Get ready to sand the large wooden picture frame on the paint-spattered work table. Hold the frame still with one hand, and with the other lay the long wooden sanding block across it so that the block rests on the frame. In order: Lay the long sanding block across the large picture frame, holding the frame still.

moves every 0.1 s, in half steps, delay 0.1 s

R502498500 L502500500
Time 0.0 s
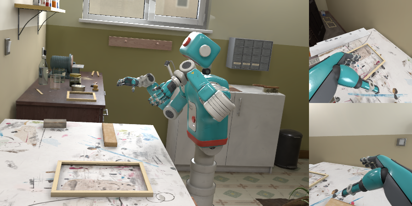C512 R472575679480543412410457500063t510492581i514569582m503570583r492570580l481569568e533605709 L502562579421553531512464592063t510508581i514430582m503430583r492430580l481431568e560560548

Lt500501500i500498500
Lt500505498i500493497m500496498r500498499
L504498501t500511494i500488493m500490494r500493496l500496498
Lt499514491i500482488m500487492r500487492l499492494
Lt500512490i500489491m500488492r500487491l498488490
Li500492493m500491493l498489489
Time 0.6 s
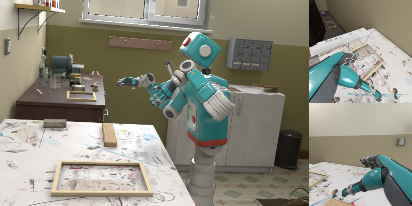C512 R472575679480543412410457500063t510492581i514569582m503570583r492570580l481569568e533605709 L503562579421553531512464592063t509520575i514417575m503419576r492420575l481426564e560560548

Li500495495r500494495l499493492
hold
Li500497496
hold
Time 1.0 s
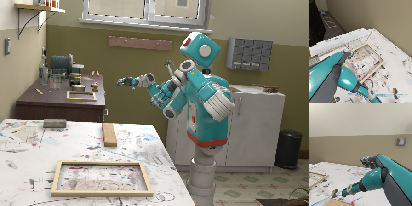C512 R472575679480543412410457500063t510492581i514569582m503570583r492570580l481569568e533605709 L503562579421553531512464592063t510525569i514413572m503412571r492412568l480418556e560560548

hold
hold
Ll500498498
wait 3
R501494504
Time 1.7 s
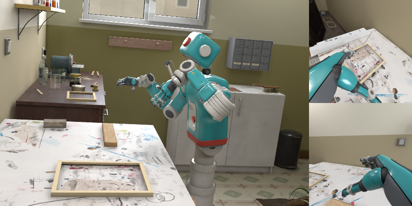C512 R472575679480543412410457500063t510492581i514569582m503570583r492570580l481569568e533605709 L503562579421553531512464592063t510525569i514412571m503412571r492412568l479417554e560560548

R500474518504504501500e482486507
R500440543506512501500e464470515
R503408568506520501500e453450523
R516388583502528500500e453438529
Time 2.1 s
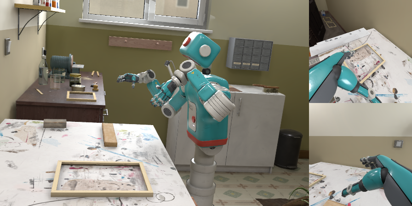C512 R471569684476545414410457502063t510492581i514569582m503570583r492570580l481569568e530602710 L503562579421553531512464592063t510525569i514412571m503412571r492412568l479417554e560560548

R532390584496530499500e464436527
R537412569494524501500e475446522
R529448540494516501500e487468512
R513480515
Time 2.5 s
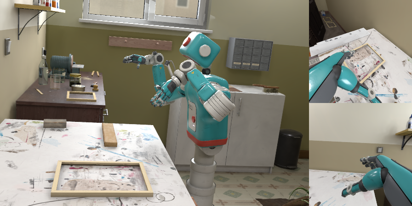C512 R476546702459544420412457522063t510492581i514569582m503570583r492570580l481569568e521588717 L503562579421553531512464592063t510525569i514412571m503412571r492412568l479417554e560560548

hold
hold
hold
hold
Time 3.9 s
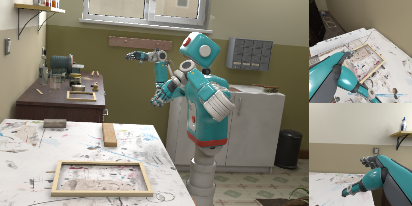C512 R477544703458543420413457524063t510492581i514569582m503570583r492570580l481569568e521587717 L503562579421553531512464592063t510525569i514412571m503412571r492412568l479417554e560560548

L487504522495512493500t500490508m500511508r500511508l502509509
L475510542489520494500t500492507i500512506m500500499
L467514561484528499500t500487507i500511504m500501499
L461516570482532498500t500501500i501498499m500504503l500501501
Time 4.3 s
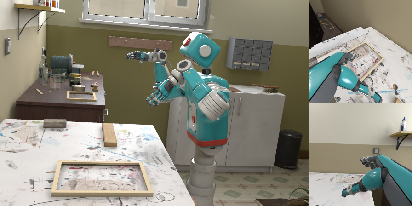C512 R477544703458543420413457524063t510492581i514569582m503570583r492570580l481569568e521587717 L498564586427558536521469593063t510517577i513427581m503418575r492422576l481425562e549561551

L461518572482534498500t500503498i501495497m500503503
L461518572482534496500t500503499i500493496m500504503
L461518570482534496500t500494503i500500499
L461518570482532496500t501498501i500496497e447496542
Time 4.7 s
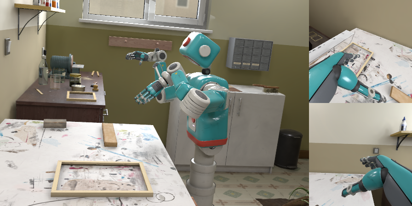C512 R477544703458543420413458524063t510492581i514569582m503570583r492570580l481569568e521587717 L489568601439565545543480588063t510516577i514427581m503422578r492423576l481425563e535562559

L461518570480532496500t500499500m500501501
L462518568481534494500i500495497
L462520568483534494500i500497498
L461522570482532496500i500498498
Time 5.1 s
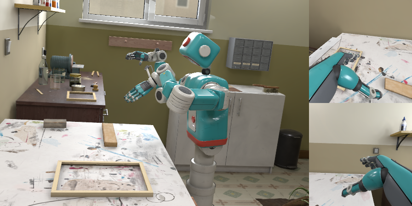C512 R477544703458543420413458524063t510492581i514569582m503570583r492570580l481569568e521587717 L481573617453574549564490577063t510514578i514426580m503423579r492423576l481426563e525561569

L461522570482532496500i500498498
L462522568483534494500i500498498
L462522568483534494500
L462524568482532496500e476494560
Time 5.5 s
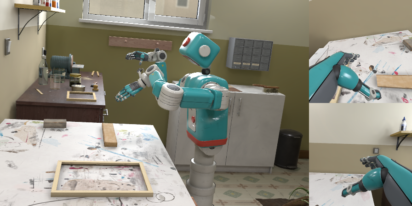C512 R477544703458543420413458524063t510492581i514569582m503570583r492570580l481569568e521587717 L473577630466581548578496562063t510514578i514426580m503424579r492423576l481426563e520562578

L464526568482532496500
L464528568483532494500
L464534568483534494500e487500577
L467538565482534496500e492498580
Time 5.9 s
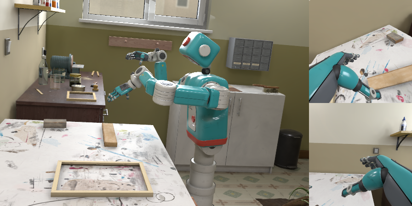C512 R477544703458543420413458524063t510492581i514569582m503570583r492570580l481569568e522587717 L464584647483589542592499538063t510514578i513426580m503424579r492423576l481426563e514561596

L470540557482530496500e500508582
L480536537488522498500e501514564
L493526517492514498500
L502514502
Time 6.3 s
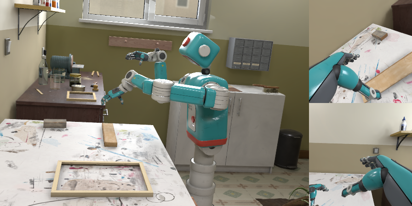C512 R477544703458543420413458524063t510492581i514569582m503570583r492570580l481569568e521587717 L458593658493594535598500519063t510514578i513426580m503424579r492423576l481426563e514563608

L504504499500502500500
hold
L505498497
hold
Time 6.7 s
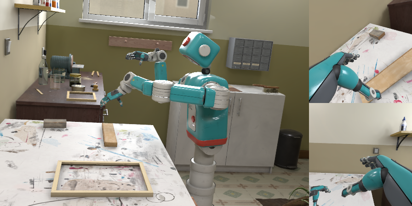C512 R477544703458543420413458524063t510492581i514569582m503570583r492570580l481569568e522587717 L458594658494594534598500517063t510514578i513426580m503424579r492423576l481426563e514563609

R503508496e507510505 L505508497e500526508
R503524496e514524511 L505524497e498554508
R502538498e514538511 L502540498e498572510
R502548498e511546506 L502550498500500500500e500580512
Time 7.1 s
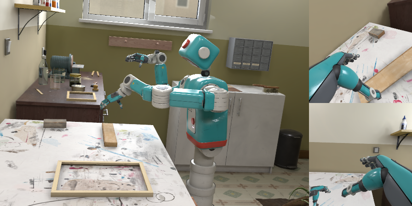C512 R477550703458543420413458524063t510492581i514569582m503570583r492570580l481569568e524592718 L457599658494594534598500517063t510514578i513426580m503424579r492423576l481426563e514573609

R502550498e508548502 L505550497e500576510
R503546496e506544501 L505544497e500564508
R505538497e503538505 L505536497e500556510
R504538499e501538504 L505536497e500558512
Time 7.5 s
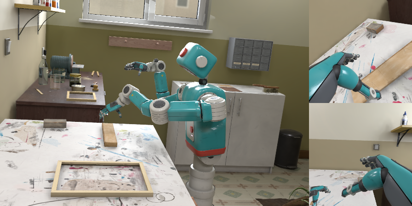C512 R477560702458543420413458524063t510492581i514569582m503570583r492570580l481569568e525602719 L457609658494594534598500517063t510514578i513426580m503424579r492423576l481426563e514588610

R504536499e501538504 L504538499e502560513
R504528499e499530506 L504528499e501556516
R504512499e498516508 L504512499e503538517
Le504516513
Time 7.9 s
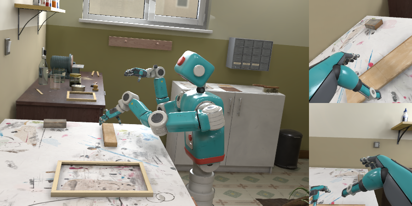C512 R477566703458543420413458524063t510492581i514569582m503570583r492570580l481569568e525608720 L457616658494594534598500517063t510514578i513426580m503424579r492423576l481426563e514599613

hold
R505500497
L505500497
hold
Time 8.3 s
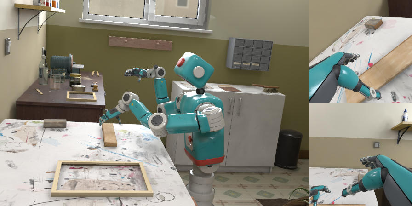C512 R477566702458543420413457524063t510492581i514569582m503570583r492570580l481569568e525608720 L458615658494594534598500517063t510514578i513426580m503424579r492423576l481426563e514600613

L502508498
L502522498e499500496
L502538500e499502494
L502550502t500498501i500501500m500504502r500503502l500504503e500506498
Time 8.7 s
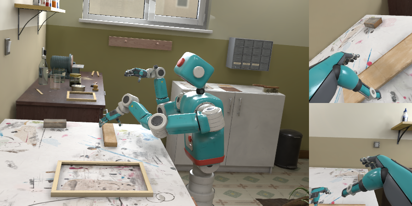C512 R477566703458543420413457524063t510492581i514569582m503570583r492570580l481569568e525608720 L457620659494594534598500517063t510514578i513426580m503424579r492423576l481426563e514601612

L503554507t500495503i500509503m500505503r500504503l500505504e502504502
L503548507m500505502r500504503e501502506
L502534502t500495503m500505502r500505502l500504503e500500508
L504520501t500494502i501501499m500505501r500506501l500504502e500500508
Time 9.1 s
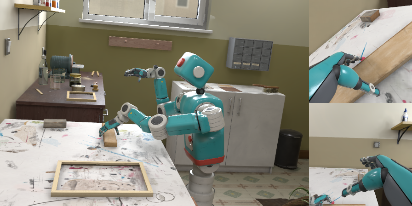C512 R477566703458543420413458524063t510492581i514569582m503570583r492570580l481569568e525608720 L457630660494594534598500517063t510509581i513437584m503429582r492428579l481431567e514602612

L504508499t500494502i501496499m500504501r500506501l500503502
Lt500497501m500505500r500506500
Lt500499500i500496499m500505500r500506500
Lm500505500r500505500l500503501
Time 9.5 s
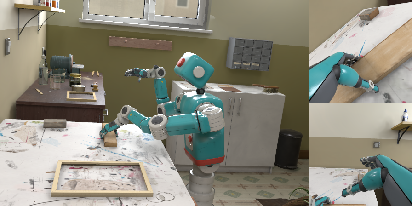C512 R477566703458543420413457524063t510492581i514569582m503570583r492570580l481569568e525608720 L457632660494594534598500517061t510506582i514434583m503436583r492436580l481433569e514602612

Lm500505500r500506500l500504502
Lm500505500r500506500l500502501
Li500499500m500505500r500506500l500498499
Lm500505500r500499500l501503501
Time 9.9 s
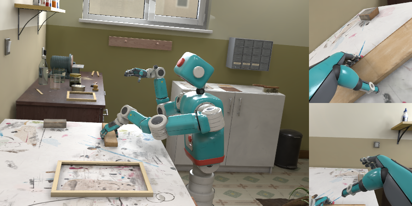C512 R477566703458543420413458524063t510492581i514569582m503570583r492570580l481569568e525608720 L457632660494594534598500517061t510507581i514432583m503440583r492441580l481436570e514602612

Lt500491502i500502501m500501500r500500501l500504502
Lt500472501i499511502m500504499r500502500
Lt502456495i499520502m500509498r500505500
Lt502453490i499522500m500514497r500506500l500502501
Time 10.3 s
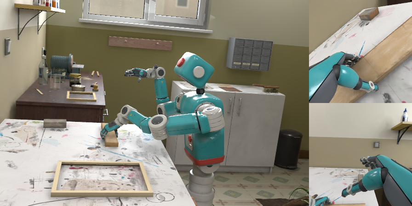C512 R477566703458543420413457524063t510492581i514569582m503570583r492570580l481569568e525608720 L457632660494594534599500517052t512501582i513438584m502440583r491440580l481437571e514602612

Li500520500m501518497r501508500l501504501
Li500520500
L504496499t499457490l501503501
L504490499t499457489l500505502
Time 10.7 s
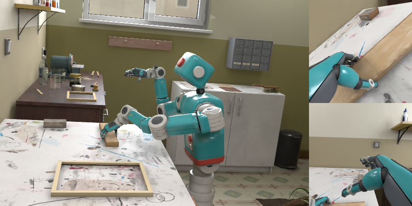C512 R477566703458543420413458524063t510492581i514569582m503570583r492570580l481569568e525608720 L457631660494594534598500517051t513501583i514439584m502440583r492441580l482439571e514602612

L505476497e492478498
R504498499 L505464495e489468496
L506452491t498456489m501517496l500503501e489464492
L506448489e492466488
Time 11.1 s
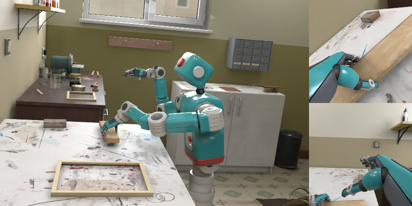C512 R477566703458543420413457524063t510492581i514569582m503570583r492570580l481569568e525608720 L457625660494594534598500517051t513502582i513439584m502441583r491441581l482439571e513596610

L507456487e492466488
L507466487t496456489
L506480491
L505492495
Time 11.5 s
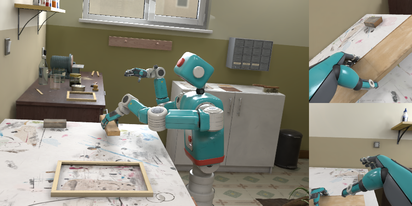C512 R477566703458543420413457524063t510492581i514569582m503570583r492570580l481569568e525608720 L457618658494594534598500517052t511502582i513440584m502441583r491441581l482438571e512591607

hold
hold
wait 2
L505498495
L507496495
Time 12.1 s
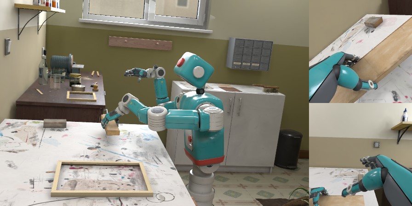C512 R477566703458543420413458524063t510492581i514569582m503570583r492570580l481569568e525608720 L457618658494594534598500517052t511502582i513440584m502441583r491441581l482438571e512591606

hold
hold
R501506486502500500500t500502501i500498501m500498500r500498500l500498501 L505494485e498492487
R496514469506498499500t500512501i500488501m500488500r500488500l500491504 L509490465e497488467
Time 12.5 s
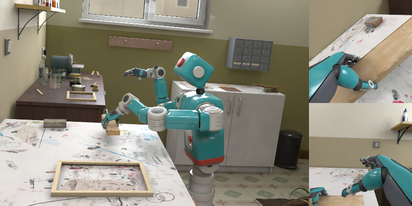C512 R477566702457543420413457524063t510492581i514569582m503570583r492570580l481569568e525609720 L458618657494594534598500517052t511502582i513440584m502441583r491441581l482438571e511591605

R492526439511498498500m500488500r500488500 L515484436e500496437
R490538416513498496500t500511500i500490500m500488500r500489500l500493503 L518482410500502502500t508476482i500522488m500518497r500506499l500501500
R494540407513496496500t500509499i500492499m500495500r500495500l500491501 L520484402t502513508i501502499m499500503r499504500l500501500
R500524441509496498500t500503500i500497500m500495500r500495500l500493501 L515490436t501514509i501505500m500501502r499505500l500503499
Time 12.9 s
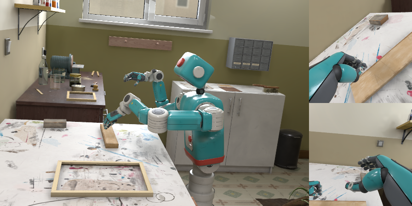C512 R475573688460550423411458519041t510505582i514556583m503556583r492557580l481559572e526612718 L460614642494594534599501517000t509459572i513464581m503460581r492450580l482444573e513591588

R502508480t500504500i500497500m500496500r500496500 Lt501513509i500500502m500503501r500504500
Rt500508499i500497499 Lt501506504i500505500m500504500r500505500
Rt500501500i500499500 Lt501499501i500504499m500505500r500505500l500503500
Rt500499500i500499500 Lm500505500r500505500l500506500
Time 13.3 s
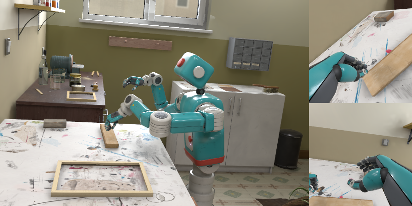C512 R474575684461552424411458517029t510513582i514551583m503552583r492552580l481553573e526613718 L461614637494594534599501516000t509473582i514465583m502462582r492456580l482446572e514591586

Lt501499500i500501500m500501500r500506500l499509500
Rt500499500 L503498507500500502500t501511500i500488500m500488500r500493500l499500500
L501500516499498504500t500527499i501477500m500478500r500483501l500486499
L499500526499498506500t500535498i500466498m500468500r500469499l499477495
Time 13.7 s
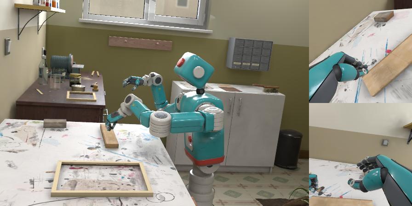C512 R475575684461552424411458517031t510510582i514551583m503552583r492552580l481553573e526613718 L461614638493594533599502517008t510477583i514461584m502458583r492456580l481451572e513591587

L499502535499498506500t500532495i499470496m500474498r500474497l500479492
L498504538498498508500i499480495m500483497r500483496l501488493
L498506538498496508500i499491496m500490496r500491496e495496536
L498508538500496508500l501497498e495490536
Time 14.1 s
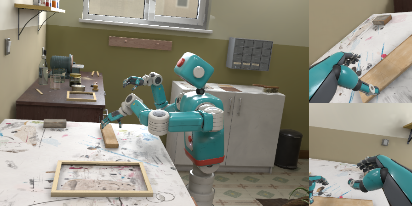C512 R474575684461552424411458517031t510510582i514551583m503552583r492552580l481553573e526612718 L460615646488594532598506518063t510513579i514426580m502428581r491427578l481428565e512591594

L499510536500498508500i500499499l500497498e495488536
L499510535499498506500e496490538
L500510531499498506500e499502536
L499510526499498506500e499508536
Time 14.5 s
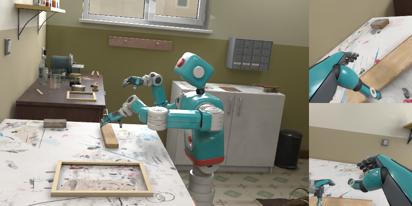C512 R474575684461552424411458517031t510510582i514551583m503552583r492552580l481553573e526612718 L459617654482593531597511520063t510514578i514424578m502423579r491423576l482426563e511589601

L499510524499498506500
L500508520
L503508515500498502500
L502504509500498502500
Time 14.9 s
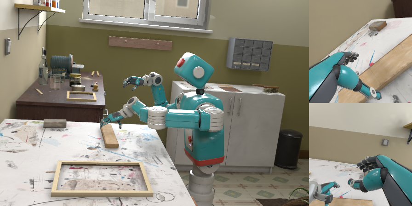C512 R474575684461552424411458517031t510510582i514551583m503552583r492552580l481553573e526612718 L458619659479593530597515521063t510514578i514424578m502423579r491423576l482425563e511590606

hold
hold
L504508499
L502520500
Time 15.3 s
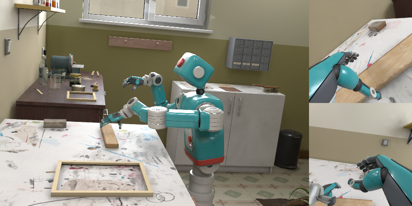C512 R474575684461552424411458517031t510510582i514551583m503552583r492552580l481553573e526612718 L458620660478593530596515522063t510514578i514424578m502423579r491423576l482425563e512591607

L499530504
L499536504t500496502i500505503m500505503r500504503l500506504
L499536504t500495503l500508506
L501532504t500494503i500506503m500505503r500505503
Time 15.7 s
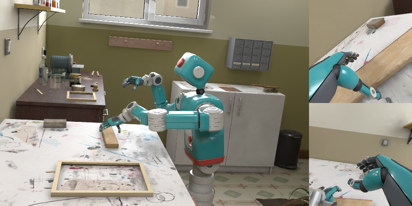C512 R474575684461552424411458517031t510510582i514551583m503552583r492552580l481553573e526612718 L457627661478593530596515522063t510513579i514426580m502426581r491425578l482429566e512595610

L502522502t500494502i500506502m500506501r500506502
L502514498t500494502m500506501r500506501
Lr500505500l500501501
Li500507500m500505500r500505500l500497499
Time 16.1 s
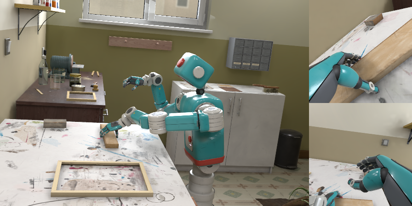C512 R474575684461552424411458517031t510510582i514551583m503552583r492552580l481553573e526612718 L457632662478593530596515522063t510506582i514433582m502433583r492432580l482433569e513597611

Lt500501500m500505500r500505500
Lt500503499i500506500m500505500r500506500
Li500499500m500505500r500505500
L504498499m500505500r500505500
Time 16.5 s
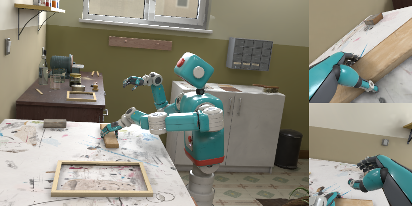C512 R474575684461552424411458517031t510510582i514551583m503552583r492552580l481553573e526612718 L457632662478593530596515522059t510508581i514438582m502438583r492439580l482432568e513597611

Lm500505500r500506500
Lt500483503i500511501m500503500r500504500l500501501
Lt501465501i500520499m500506499r500503500l500502501
Lt502452494i500526496m501510498r500506500l500502501
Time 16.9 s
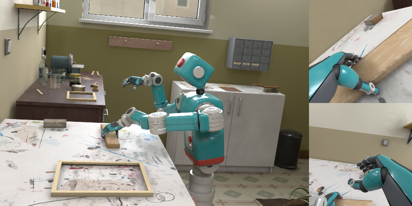C512 R475575684461552424411458517031t510510582i514551583m503552583r492552580l481553573e526612718 L457632662478593530596516522055t510505582i514440583m502441583r491441580l482432568e513597611

Lt502456494m501513498r501508500
Lt502456493i499527495m501516497l500499499
hold
Lt501456493l500498499
L504492499m500516497l500497499
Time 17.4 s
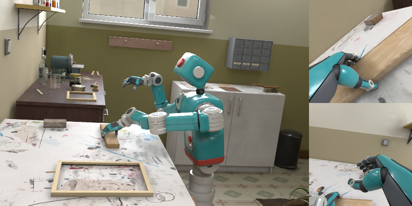C512 R474575684461552424411458517031t510510582i514551583m503552583r492552580l481553573e526612718 L457632662478593530596515522052t511502583i513440583m503441583r492441580l482433568e513597611

L504486499
L505474497t501457493l500501500
L503462495
L504452491
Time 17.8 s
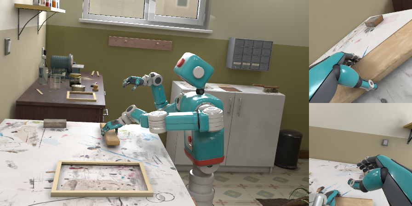C512 R474575684461552424411458517031t510510582i514551583m503552583r492552580l481553573e526612718 L457627662478593530596515522052t511502583i513440583m502441583r492441580l482432568e512595610

L505448487l500498499e497470485
L507456487e496474487
L507470487e498484489
L504484491e499494496
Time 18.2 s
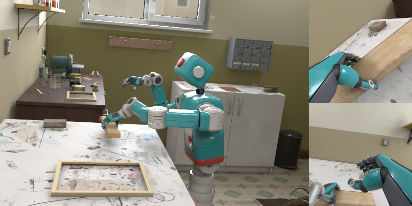C512 R475575684461552424411458517031t510510582i514551583m503552583r492552580l481553573e526612718 L457619659478593530596516522052t511502583i513440583m502441583r492441580l482430567e511590607

Le500498502
Lt500457493
hold
L505496497
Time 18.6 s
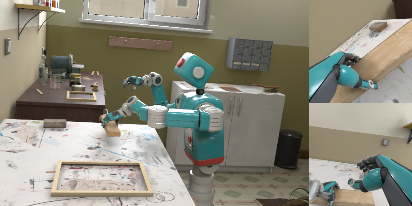C512 R474575684461552424411458517031t510510582i514551583m503552583r492552580l481553573e526612718 L457618659478593530596515522052t510502583i513440583m502441583r492441580l482430567e511589607

L505494485
R503500496 L507490467
R495502487 L510484439502502500500
R485506473 L513480413
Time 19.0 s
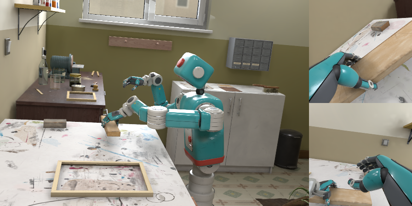C512 R474576683461552424411458517031t510510582i514551583m503552583r492552580l481553573e525612718 L458616652478593530596515522052t510502583i513440583m502441583r492441580l482430567e511589599

R474514446 L514480399500502502500e515492407
R465522422 L516482399e522488413
R469526410 L516486401500502500500
R478528406e457488479 L514490401
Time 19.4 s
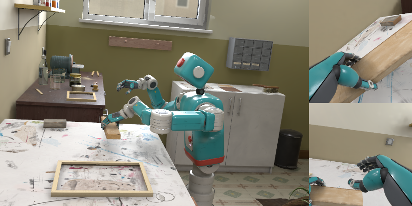C512 R467580668461552424411458517031t510510582i514551583m503552583r492552580l481553573e521609718 L460613631478593530597516520052t510502583i513440583m502441583r492441580l482430567e516587579

R489528402507498497500e444496462 L514490399500502500500
R500528400513496495500e434502444 L514492399
R510528400517496495500 L516494399500502500500
R516528401517496495500 L516494399
